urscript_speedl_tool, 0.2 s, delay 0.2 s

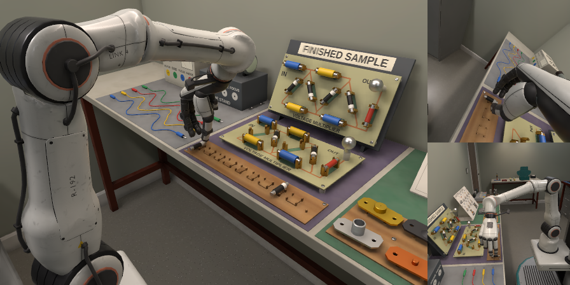R -64 439 842, 0 100 2, -60 -2 80, 26, tips 21 43 176, 33 90 178, 8 90 178, -14 57 93, -31 56 84. Base. Camera 483, -3 49 87, 100 5 0

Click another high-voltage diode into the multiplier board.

speedl(in_tool([0.001, 0.002, 0.003, 0.00, 0.00, 0.00]), a=5)
rq_move(206)
set_thumb([0.000, 0.000, 0.000])
set_index([0.000, 0.000, 0.000])
set_middle([0.000, 0.000, 0.000])
set_ring([0.000, 0.000, 0.000])
set_little([0.000, 0.000, 0.000])
set_base([0.000, 0.000, 0.00])
